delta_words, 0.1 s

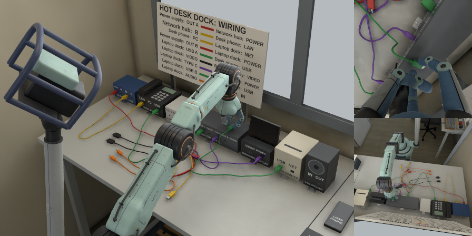R 132 1076 1440, 3 99 11, 61 -11 78, 31, tips 0 29 102, 18 11 147, -18 11 146. Base. Camera 1179, -4 58 81, 100 7 0

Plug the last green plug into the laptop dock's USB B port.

R right 1 down 5 away 1t500500501i500500500m501500500
